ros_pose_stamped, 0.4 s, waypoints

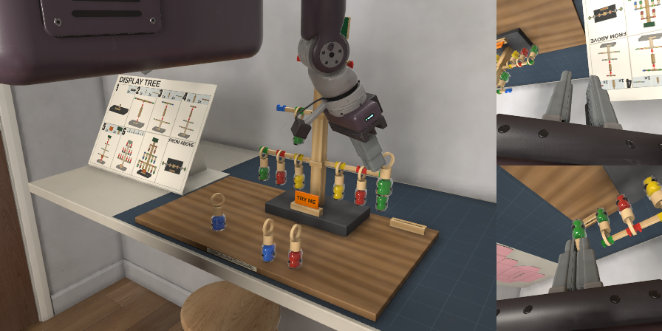R 507 -158 190, 44 -25 -86, 49 87 -1, 4. L 453 380 329, 44 -24 -87, 48 88 0, 21. Base. Camera -196 -438 432, 74 59 -32, 62 -78 -1
right_pose: {position: {x: 0.5073, y: -0.1582, z: 0.1897}, orientation: {x: 0.241, y: 0.935, z: -0.069, w: 0.251}}
right_gripper: {position: 0.0043}
left_pose: {position: {x: 0.4531, y: 0.3800, z: 0.3287}, orientation: {x: 0.240, y: 0.936, z: -0.064, w: 0.251}}
left_gripper: {position: 0.0215}
base: {forward: 0.0000, left: 0.0000, turn_left: 0.000}

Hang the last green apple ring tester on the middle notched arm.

right_pose: {position: {x: 0.5600, y: -0.1319, z: 0.2452}, orientation: {x: -0.002, y: 0.966, z: 0.002, w: 0.259}}
right_gripper: {position: 0.0000}
left_pose: {position: {x: 0.4533, y: 0.3800, z: 0.3287}, orientation: {x: 0.240, y: 0.936, z: -0.063, w: 0.251}}
base: {forward: -0.0001, left: 0.0001, turn_left: 0.000}
